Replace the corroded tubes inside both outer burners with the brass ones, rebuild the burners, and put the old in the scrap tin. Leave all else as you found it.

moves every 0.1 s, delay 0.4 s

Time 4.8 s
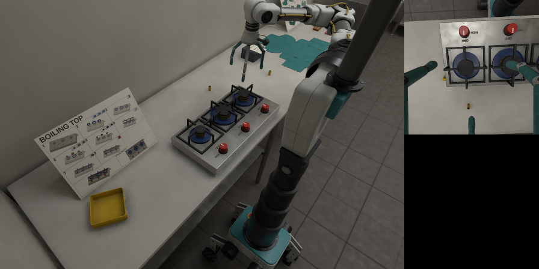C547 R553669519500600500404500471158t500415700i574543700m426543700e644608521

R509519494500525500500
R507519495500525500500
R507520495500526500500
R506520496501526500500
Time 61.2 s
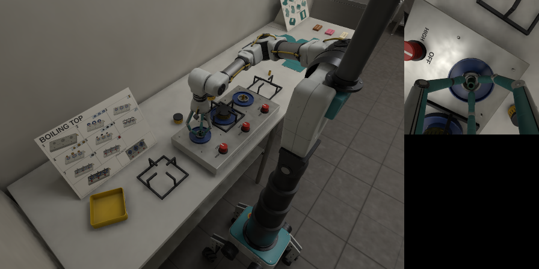C547 R498713454500600500425500566030t500479700i518510699m481511699e570636510

Rt500502499i497498499m503498499
Rt500506498i491495497m508495497
Rt500501500i498499500m501499500
Rt500505499i494497498m505497498
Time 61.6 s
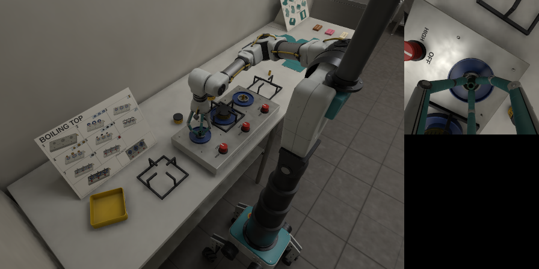C547 R498713454500600500425500566019t500484700i513508700m486508700e570636510

Rt500509497i490494496m511495496
Rt500511496i486492494m514493494
hold
Rm513492495
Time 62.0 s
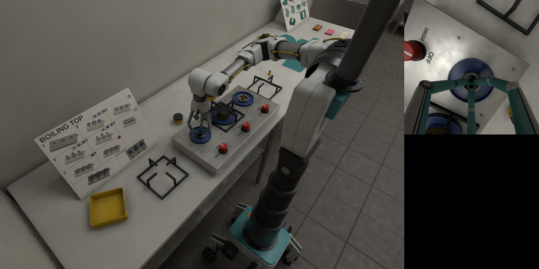C547 R498713454500600500425500566013t500486699i511506700m488506699e570636510

Rt500505499i491496497m509494497
hold
hold
R500489498t500506498i491497497
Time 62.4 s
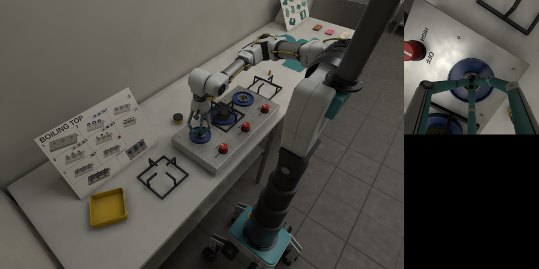C547 R498713454500600500425500566010t500488698i510505699m490507699e570636510

R500478497
R499463492
R498457484e488479501
R495467465e475485491
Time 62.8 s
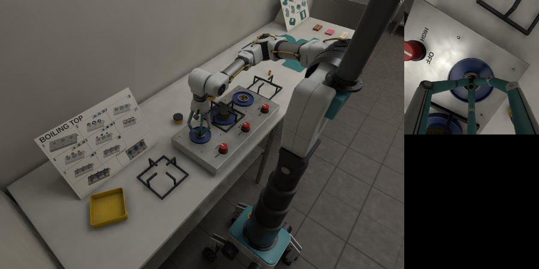C547 R498713454500600500425500566011t500488699i510505699m489506699e570636510

R492484447
R490499433
R489506427
R489509424
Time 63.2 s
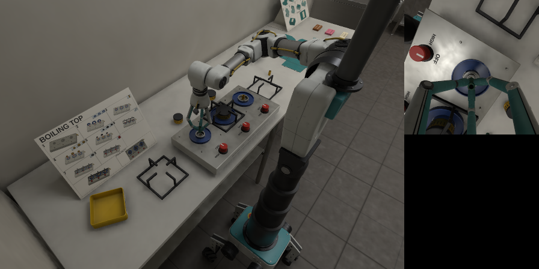C547 R498702452500600500425500566011t500488699i509505699m489506699e568632511

R489511424
R489514425
R490518426
R490525429500499501500e469517449
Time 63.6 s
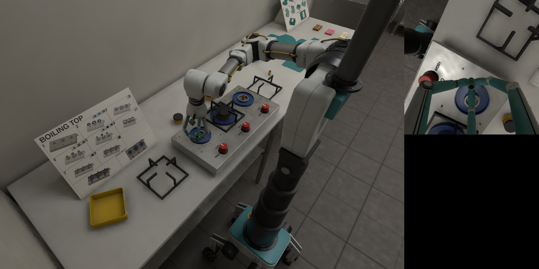C547 R494702432500600500425500566011t500488699i509505699m489506699e556632503

R491533434e475519450
R492542446e483521456
R494548458t500507498i489496496m511493496e492524464
R497545474t500508497i488496495m512492495e499522476
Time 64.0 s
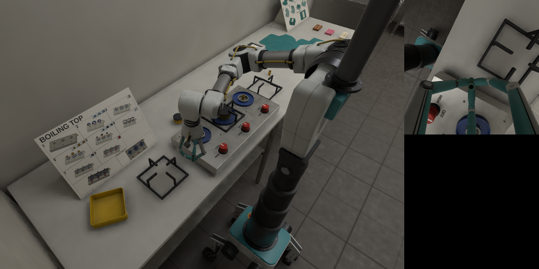C547 R491707409501600500425500566011t500488699i509505699m489506699e542637487

R499538486t500509497i486495495m514491494e503518486
R500524494
Rt500506498i490496497m511494496
Rt500502499i497499499m504498499
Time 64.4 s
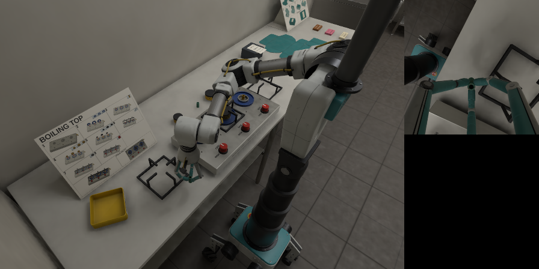C547 R488718394501600501424500565011t500488699i509505699m489506699e535644472

Rt500499500i501500500m499500500
Rt500499500i501501500m499500500
Rt500498500i501501500m498501500
Rt500498500i502501500
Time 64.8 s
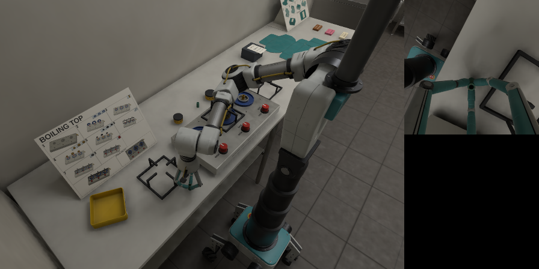C547 R488728390500600500424500565011t500488698i509506699m489506699e536648468

Rt500495500i505503500m496503500
Rt500495501i506503500
Rm497502500
Rt500498501
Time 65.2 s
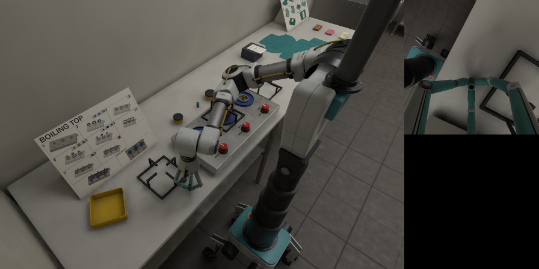C547 R488728390500600500424500565015t500486699i511507699m487507700e536648468

Ri501500500
Rt500499500i501500500
hold
hold
R500487499
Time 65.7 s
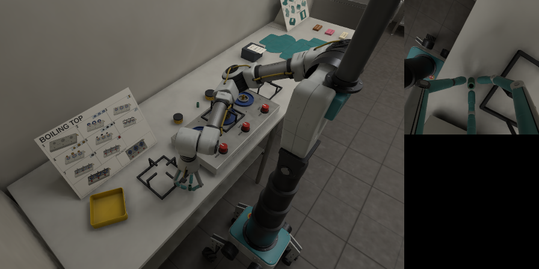C547 R488728390500600500424500565026t500481699i517510699m483510700e536648468

R501473500t500499500i501501500m499501500
R505457507
R511448518
R519449531e509476538
R526454543
R531463552
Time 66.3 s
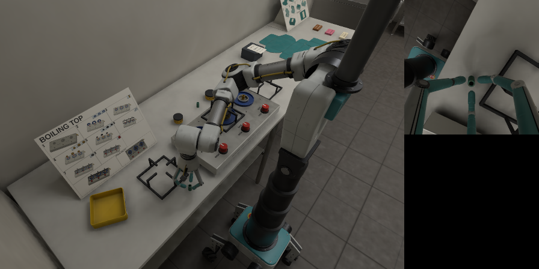C547 R488725390500600500424500565028t500479700i518510699m483510700e535647468

R534470557
R536477560
R536481561
R537485562
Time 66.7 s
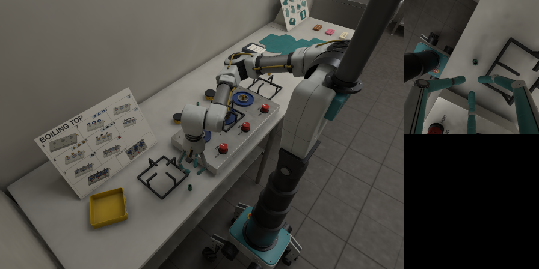C547 R494708400499600500424499565030t500479700i518511699m482511700e538641478

R537487562
R537490562e562484548
R537491562
R537493562
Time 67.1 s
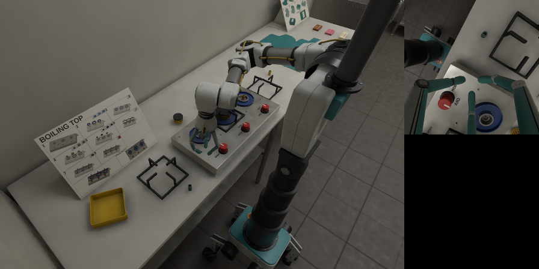C547 R505701420499600500424499565030t500479700i518511699m482511700e550636496

R538495562
R538496562
R538497563
R538497563
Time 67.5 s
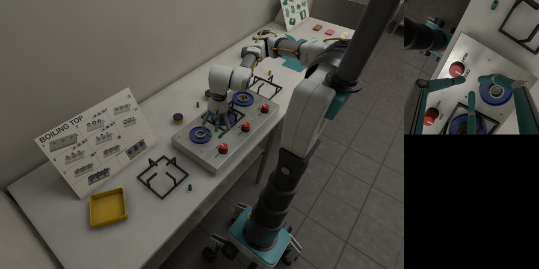C547 R517698440499600500424499565030t500479700i518511699m482511700e569632511

R537498563
R537499562e580479508
R537500562
R537500563
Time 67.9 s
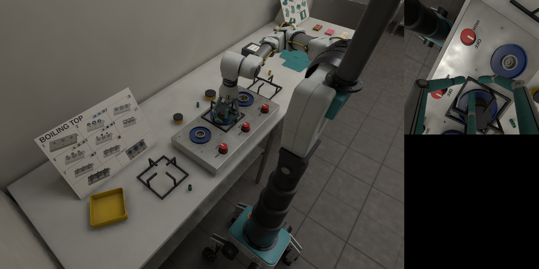C547 R529697460499600500424500565030t500479700i518511699m482511700e593628521

R537500563
R538501563
R538501563
R538502563
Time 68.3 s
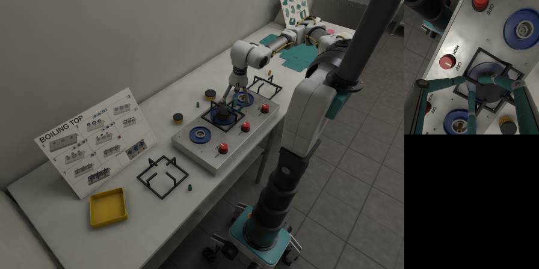C547 R540697480499600500424500565030t500479700i518511699m482511700e618622524

R537502563
R537502563
R537502563
R538502563
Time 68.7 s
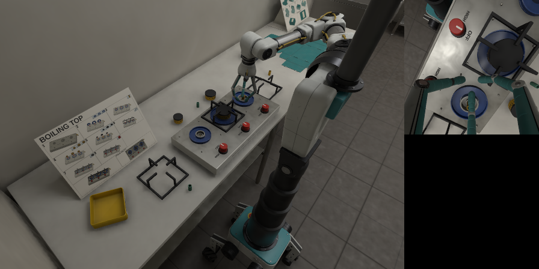C547 R552697501500600500424500565030t500479700i518511699m482511700e639616522

R538503563
R538503563
R537504563
R537505563
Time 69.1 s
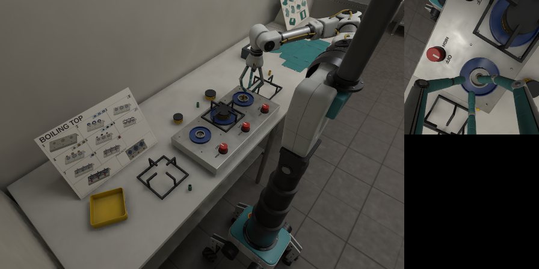C547 R564699521500600500424500565030t500479700i518511699m482511700e653612517

R537505563
R537506562
R538506563
R538507562
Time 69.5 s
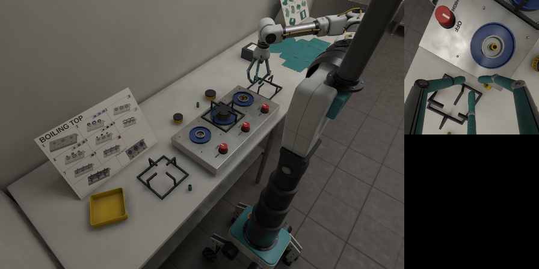C547 R576700542500600500424500565030t500479700i518511699m482511700e661609513

R537508562e491503506
R537510562e485503509
R536511562
R536513561
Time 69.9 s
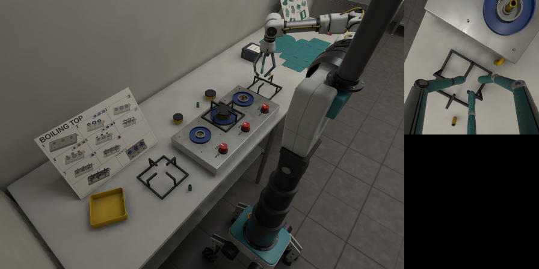C547 R588703562500600499424500565030t500479700i518511699m482511700e663609512

R536516560
R535522556501501499500
R531526551
R523529537
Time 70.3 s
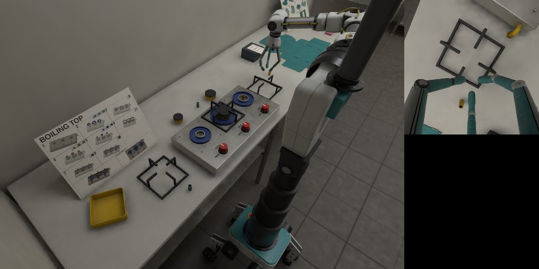C547 R599706582499600499424500565030t500479700i518511699m482511700e659610514

R515529523
R508520510
hold
hold
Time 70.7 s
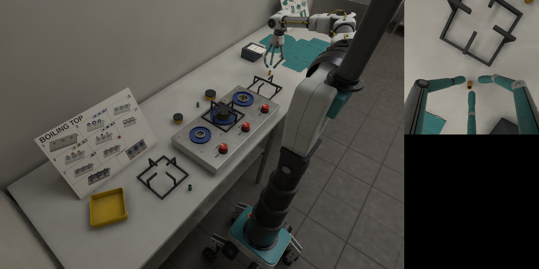C547 R610714600500600499424501566030t500479700i518511699m482511700e649614519

hold
hold
hold
hold
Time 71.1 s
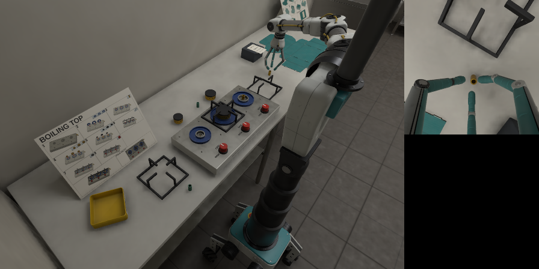C547 R613721605500600500425500566030t500479700i518511699m482511700e642619521

hold
hold
R499497497
hold
hold
R500498497
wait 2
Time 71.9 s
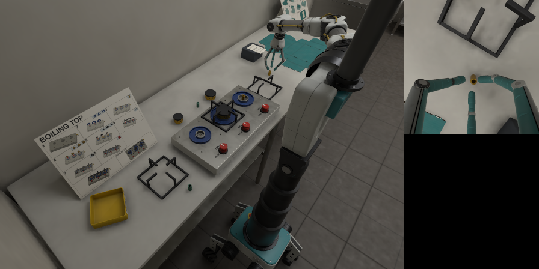C547 R613721605500600500425500566030t500479700i518511699m482511700e642619521

R499505499
R497513500
R497519501
R497520500
R499514499
hold
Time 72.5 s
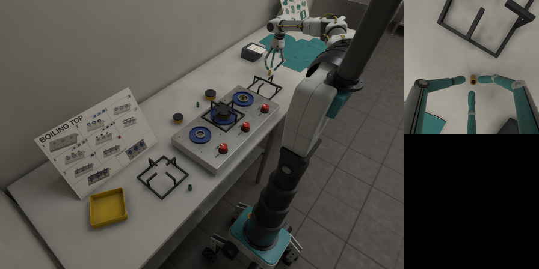C547 R613721605500600500425500566030t500479700i518511699m482511700e642619521

hold
Rt500503500i498498500m503498500
Rt500505500i496497500m505497500
Rt500505500
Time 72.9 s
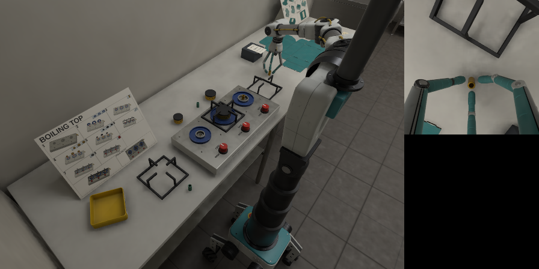C547 R612727606500600500425500566030t500479700i518511699m482511700e637622521

Rt500505500i496498500m505497500
Rt500505500i496498500
Ri496498500
Rt500504499i495497499m506497498
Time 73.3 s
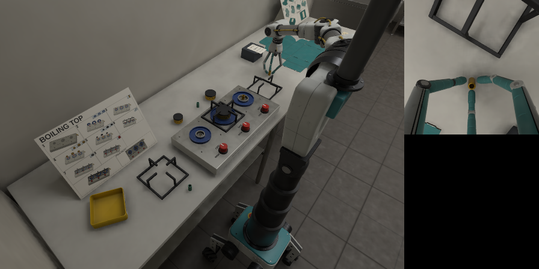C547 R612728606500600500425500566024t500482700i517510699m484509700e637623521

Rt500507497i491495496m511494496
Ri493496497m509495497
Rt500505498m506496497
Ri493496497m507495497
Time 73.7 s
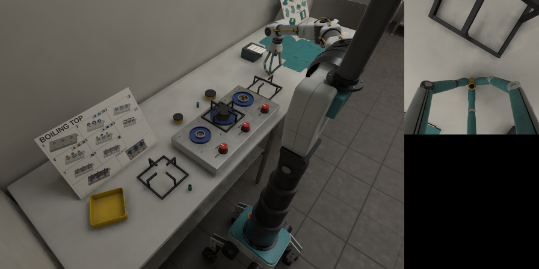C547 R612728606500600500425500566014t500487700i512507699m489507700e637623521

Rt500505499i491495497m508495497
Rt500506498
hold
hold
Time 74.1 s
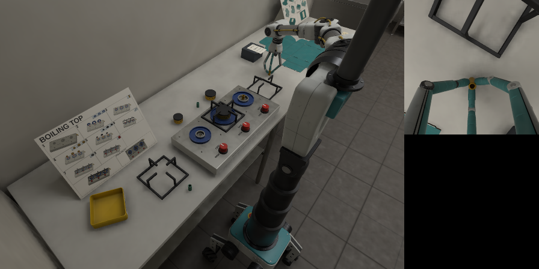C547 R612728606500600500425500566011t500489699i511507699m490506699e637623521

R500484496
R498470494
R492454486e523478496
R486446476e530474494
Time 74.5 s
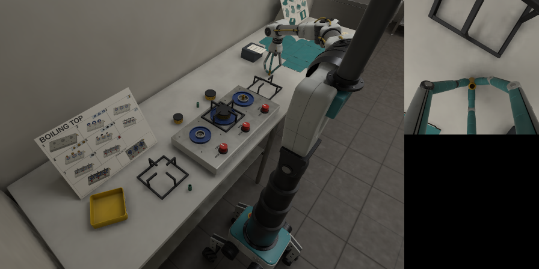C547 R612728606500600500425500566011t500489699i511507699m490506699e637623521

R476445464e533474492
R469450455
R464458448t500507498i490493496m511495496
R461464444499500501500i488493495m512494495
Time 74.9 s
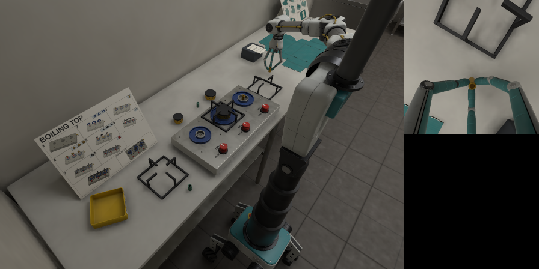C547 R611722605500600500425500566011t500489699i511507699m490506699e641619521

R459470441t500509497i487492495m513493495
R458475439
R457479438
R456482438i486493494
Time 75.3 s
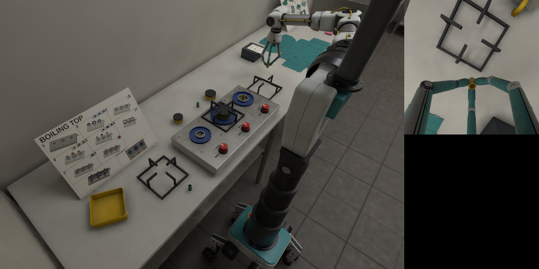C547 R602706593500600501425500566011t500489699i511506699m490506699e653611517

R456484438
R455486438
R455488437
R455489437e487499507
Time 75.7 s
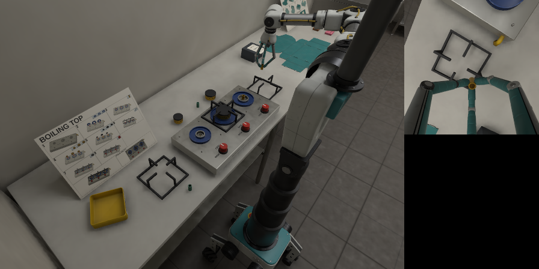C547 R587697573500600501425499566010t500489699i512506699m491506699e658609515

R455491437
R455491437
R455493437
R455494437
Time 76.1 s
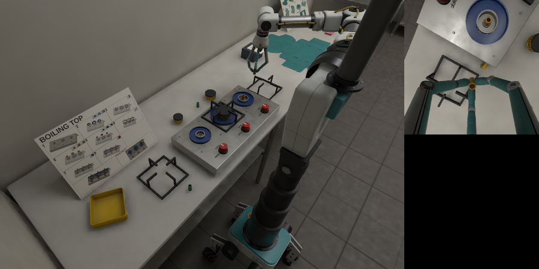C547 R573693554500600500425499566010t500489699i511506699m491505699e657609515

R455495437
R455495436
R455495436e456506512
R455496437500499500500
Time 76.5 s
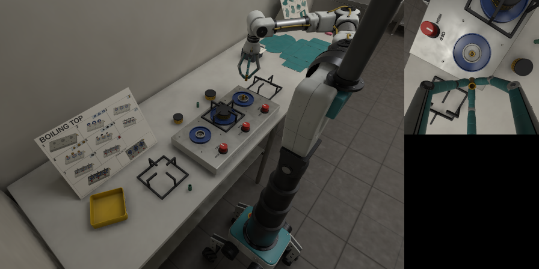C547 R560691537500600500425499566010t500489699i511506699m491505699e650610518

R455497437
R455498437
R455498437
R456499436
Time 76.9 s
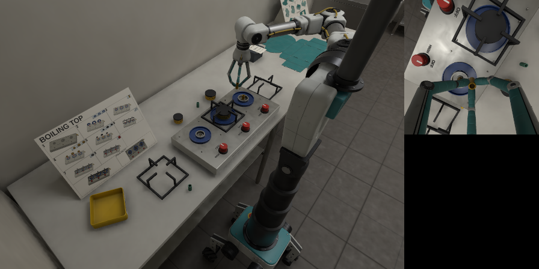C547 R544690515500600500425500566010t500489699i511506699m491505699e637613523

R456501436
R456503436e435509493
R455505437
R455507437
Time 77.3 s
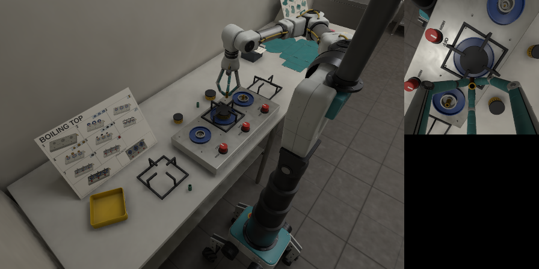C547 R530689496500600500424500565010t500489699i511506699m491505699e618615525

R456512438
R458518440
R464528448
R471536458
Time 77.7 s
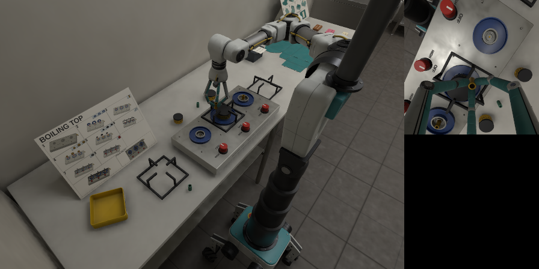C547 R515691476500600500424500565010t500489699i511506699m491505699e596619524

R482538473
R491534485
R497523494
R500512498
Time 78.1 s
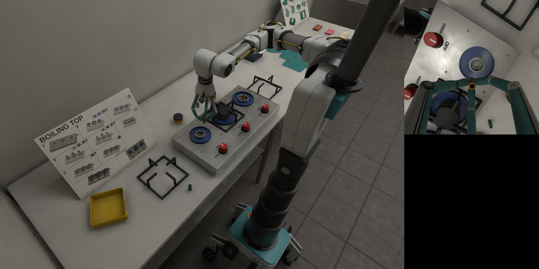C547 R502697458501600500424500565010t500489699i511506699m491505699e575624516

hold
R501501499500500501500m512495495
hold
hold
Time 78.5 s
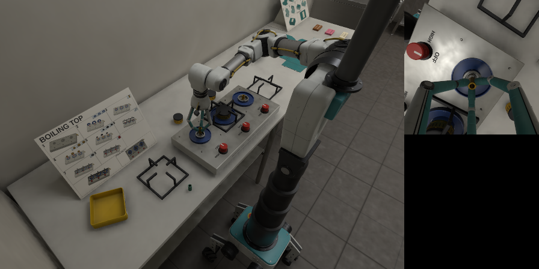C547 R499708454500600500424500565010t500489699i511506699m491505699e569631512

hold
R500500499
R500500500e500497501
R500502500
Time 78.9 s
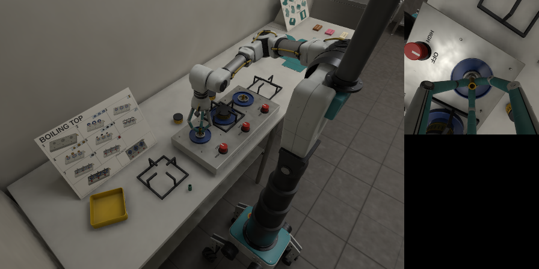C547 R499708454499600500424500565010t500489699i511506699m491506699e570632512

R500504500
R500506499
R500506499
R500506498
R500506498
